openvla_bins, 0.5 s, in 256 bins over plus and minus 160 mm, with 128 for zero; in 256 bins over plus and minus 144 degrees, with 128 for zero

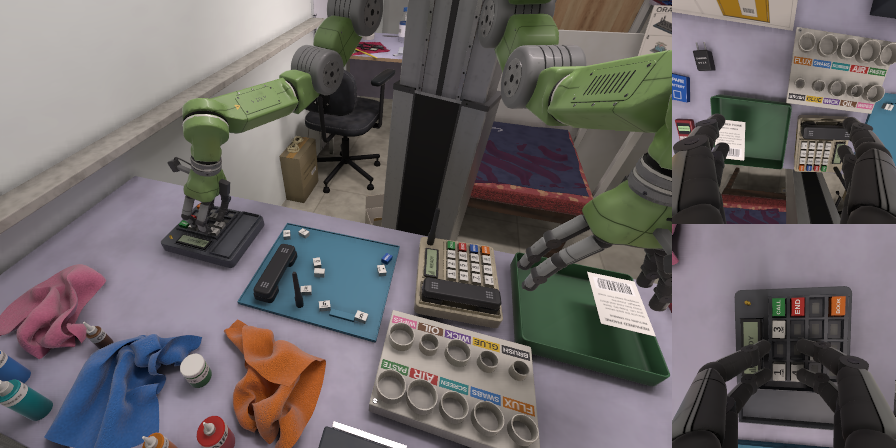R -307 -8 788, -25 72 65, 30 -58 76, 28, tips 18 -22 147, 18 22 147, -18 22 144, -18 -22 146. L 335 76 439, 2 74 67, -97 -13 18, 126, tips 18 74 147, 18 -74 147, -18 -74 147, -18 74 147. Base. Camera 579, -3 -74 -68

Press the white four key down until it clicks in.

161 106 91 129 137 136 57 128 128 128 128 128 128 128 128 130 128 128 128 126 129 128 128 128 128 255 128 128 128 128 128 128 128 128 128 128 128 128 128 128 128
